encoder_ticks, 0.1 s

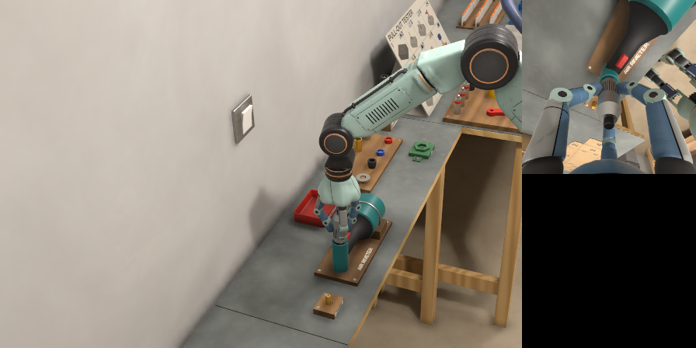R joints -20 27 95 -4 50 -169, 480 173 953, 1 0 -100, -98 -19 -1, 25, tips 0 -21 146, 18 11 147, -17 10 146. Torso joints 263. Base. Camera -221 1320 1983, 52 -66 -54, -81 -58 -8
1826,2350,3126,2003,2620,121,25,0,-21,146,18,11,147,-17,10,146,263,0,0,2048

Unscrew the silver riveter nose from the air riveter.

1825,2350,3125,2003,2620,170,26,0,-23,146,19,11,147,-18,11,146,263,0,0,2048
